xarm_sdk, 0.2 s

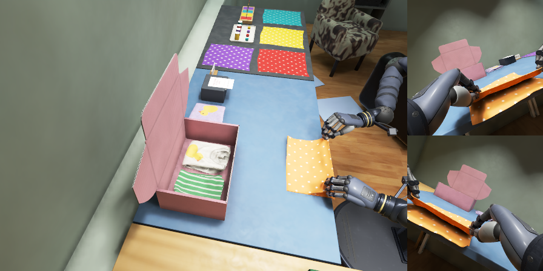R 469 -106 849, 61 34 -71, 74 8 67, 0, tips 15 43 124, 22 50 126, 8 51 127, -13 47 121, -28 50 110. L 483 109 847, 57 -47 -67, -73 7 -68, 0, tips 13 -47 123, 22 -52 126, 5 -53 127, -12 -47 121, -28 -49 110. Base. Camera 812 648 1588, 14 -66 -73, -98 -19 -1
right.set_servo_cartesian([469.5, -106.3, 848.6, 136.7, -11.8, 106.8])
right.set_gripper_position(0)
right.move_thumb(15.0, 42.5, 124.5)
right.move_index(22.1, 49.8, 125.5)
right.move_middle(8.3, 51.0, 127.0)
right.move_ring(-12.6, 47.1, 121.4)
right.move_little(-27.9, 49.5, 109.6)
left.set_servo_cartesian([483.3, 108.9, 847.0, -134.8, -17.8, -112.6])
left.set_gripper_position(0)
left.move_thumb(13.1, -46.7, 122.8)
left.move_index(22.1, -52.1, 126.2)
left.move_middle(4.9, -52.8, 127.4)
left.move_ring(-12.5, -47.1, 121.2)
left.move_little(-28.0, -48.8, 109.6)
base.move(0.0, 0.0, 0.0)

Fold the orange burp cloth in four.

right.set_servo_cartesian([463.5, -109.6, 838.8, 134.9, -11.4, 107.0])
right.move_thumb(20.3, 80.4, 101.5)
right.move_index(18.2, 26.6, 113.6)
right.move_middle(4.8, 38.1, 119.4)
right.move_ring(-12.6, 47.4, 121.1)
left.set_servo_cartesian([476.0, 111.6, 837.1, -133.5, -16.9, -113.0])
left.move_thumb(20.0, -80.0, 102.3)
left.move_index(18.6, -26.9, 113.8)
left.move_middle(5.0, -37.1, 119.0)
left.move_ring(-12.4, -48.0, 121.1)
left.move_little(-27.8, -49.6, 109.6)
base.move(-0.2, 0.0, 0.0)
